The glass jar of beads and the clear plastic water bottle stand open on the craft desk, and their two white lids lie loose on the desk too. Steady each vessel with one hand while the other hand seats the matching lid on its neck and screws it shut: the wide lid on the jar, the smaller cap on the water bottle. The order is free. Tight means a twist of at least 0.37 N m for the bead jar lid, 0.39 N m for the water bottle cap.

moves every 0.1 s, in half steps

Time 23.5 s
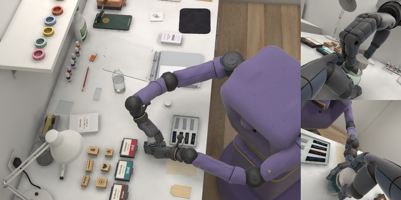C552 R487907515499600500569500428042t517511605i526568606m507568606e507889584 L485921516455539580588506547045t518491605i526431607m507431607e595911466

R503504501e499496498
R502504499e499496498
hold
Rt501532492
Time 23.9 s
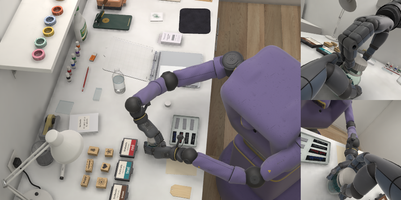C552 R487908515499600500569500428042t517511605i526568606m507568606e507889585 L485921516455539580588505547045t517491605i526431607m507431607e595911466

hold
hold
R504502501
R504504501
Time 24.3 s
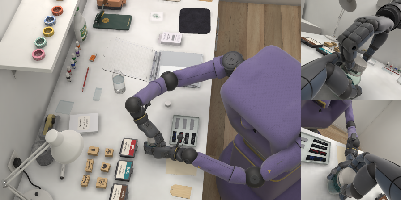C552 R487908515499600500569500428042t517511605i526568606m507568606e507889585 L485921516455539580588505547045t517491605i526431607m507431607e595911466

R503504501500508500500
R502502499500520500500
R502500499500554500500
R503500501500586500500
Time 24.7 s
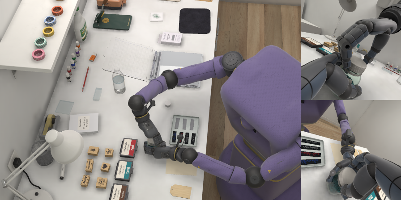C552 R487909515499600500546500411042t516511605i526568606m507568606e508892590 L485921516455539580588505547045t517491605i526431607m507431607e595911466

R503500501500596500500
R503500501500596500500
R503500501499596498500
R503500501497594499500
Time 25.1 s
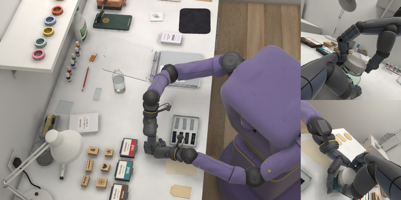C552 R487909515500600500477500403042t516511605i526568606m507568606e509895602 L485921516455539580588505547045t517491605i526431607m507431607e595911466

R502502499500594500500e504514499
R502502499500596500500
R502502499499600498500
R502500499499604498500
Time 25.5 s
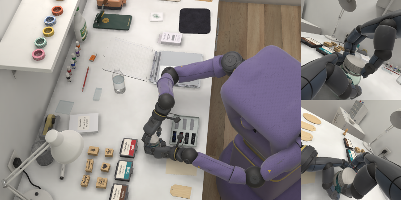C552 R487910515500600500419499442042t516511605i526568606m507568606e509897599 L485921516455539580588505547045t517491605i526431607m507431607e595911466

R502502499500602500500
R504500501500584500500e499496437
R504500501500566500500e496478455
R504500499501558497500e488450468
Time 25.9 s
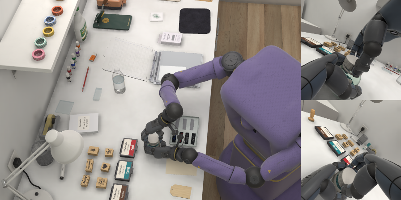C552 R487910515499600500400499497042t516511605i526568606m507568606e509896587 L485921516455539580588505547045t517491605i526431607m507431607e595911466

R504502499501556497500e483414478
R504502499499560498500e484394476
R504502501499564498500e493396466
R504502499499568498500e504410455
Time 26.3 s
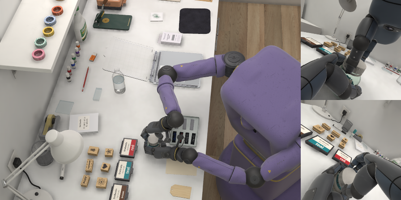C552 R487910515499600500409499540042t516511605i526568606m507568606e506875582 L485921516455539580588505547045t517491605i526431607m507431607e595911466

R504502499499580498500e516414438
R504502499499594498500t503526495i500482495m500490498e525422427
R504500499499568498500t501510499i500493499m500496499e521448447
Rt500499500i500501500m500501500
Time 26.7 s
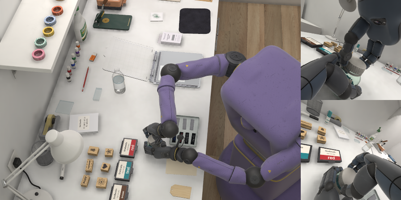C552 R487910515499600500441499581043t516510605i526568606m507568606e509859571 L485921516455539581588505547045t517491605i526431607m507431607e595911466

R504500501499504498500t500497500i500503500m500503500
Rt500496500i500505500m500505500
Rt501494500i500508500m500508500
Rt501496500i500504500m500504500
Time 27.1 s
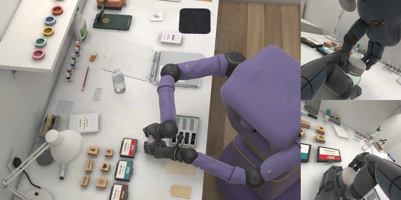C552 R487910515500600500441499581055t516504605i526575606m507575606e510859570 L485921516455539580588505547045t517491605i526431607m507431607e595911466

Rt501499500
Rt500501500
R502496499t500502500e504492492
Re506486492
R504494499501496502500
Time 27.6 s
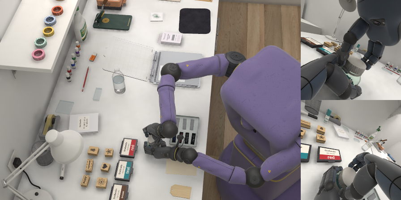C552 R487910515500600500441500581055t517505605i526575606m507575606e510857570 L485921516455539580588505547045t517491605i526431607m507431607e595911466

R504496499500488500500e503488501
R502496499500456500500e504458520
R503496501500422500500e500452546
R503496503501404502500
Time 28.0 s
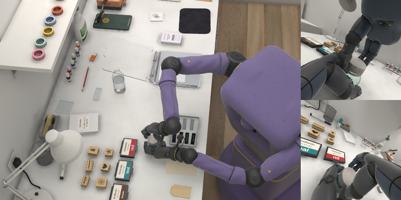C552 R487910515499600500419499559055t517505605i526575606m507575606e510850575 L485921516455539580588505547045t517491605i526431607m507431607e595911466

R503498501500398500500
R502498499500398500500
R502496499501398502500
R502496499503398501500
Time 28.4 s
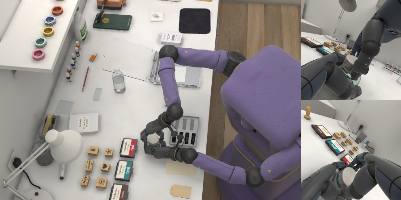C552 R487910515500600500400500497054t517506605i526575606m507575606e508851594 L485921516455539580588505547045t517491605i526431607m507431607e595911466

R503498501502400499500e500518571
R503498501500408500500
R502496499501420502500
R502496499501426502500 Lt495471495m501514497
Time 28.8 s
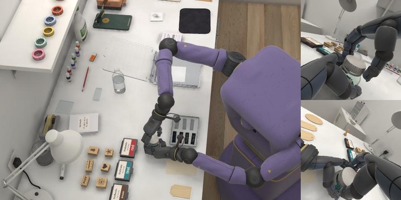C552 R487910515499600500431500428054t517506605i526575606m507575606e508855607 L485921516455539580588505547045t517491605i526431607m507431607e595911466

R504498499500428500500
R502498499500432500500
R502498499501434502500
R502496499501434502500e491536486
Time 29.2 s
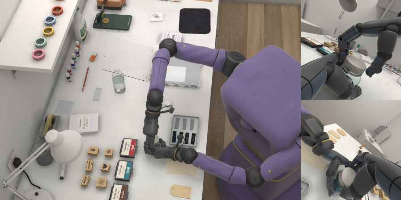C552 R487910515500600500475500403053t517506605i526575606m507575606e508859610 L485921516455539580588505547045t517491605i526431607m507431607e595911466

R504496499503432501500e488554476
R504498499503430501500t500506500i500495500m500495500e488562464
R502500499501420502500e489564447
R503498501500414500500i500495500m500495500 Li500525491m501515496
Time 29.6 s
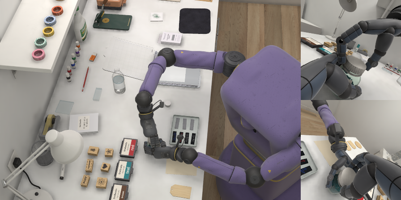C552 R487909515499600500527500404047t517509605i526571606m507571606e506871604 L485921516455539580588505547045t516491605i526431607m507431607e595911466

R504498501500442500500t500499500i500495500m500495500e494526447 Lm501514497
R504496499501478502500t499504500i500497500m500499500
R503498501501496502500t500518498i500490498m500496499
Rt501530494i500483495m500492498
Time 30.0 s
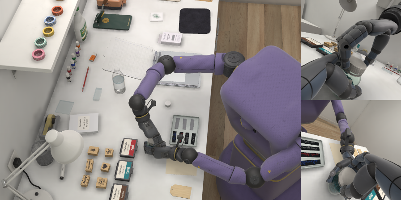C552 R487910515500600500551500414044t517510606i526570606m507570606e505874598 L485921516455539580588505547045t516492605i526431607m507431607e595912466

R502500499500510500500t502532492i500479494m500489498
R502500499500524500500t501532492i500478494m500487498
R502500499500548500500
R502502499500568500500
